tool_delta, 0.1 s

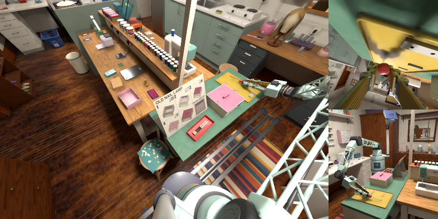R 770 708 767, -53 38 76, -77 17 -61, 32. Base. Camera 1565, 0 83 55, 100 0 0

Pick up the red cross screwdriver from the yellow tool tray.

R468479489489518450468 B500500500
